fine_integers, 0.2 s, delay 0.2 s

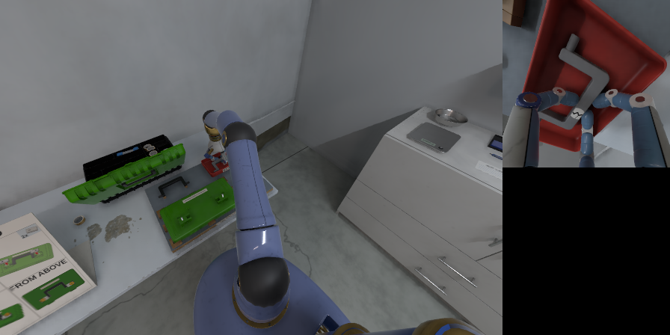R 614 -277 29, 0 -5 -100, 99 -12 1, 21, tips 0 -21 133, 15 10 132, -14 10 131. Base. Camera -2 96 725, 49 -47 -73, -69 -72 0
61386,-27695,2869,23228,20575,-499,2103,0,-2068,13280,1454,995,13188,-1390,1020,13147,0,0,0

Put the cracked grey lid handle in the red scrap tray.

61398,-27698,3966,23227,20573,-493,2838,0,-2368,13280,1902,1140,13174,-1845,1172,13137,0,2,0
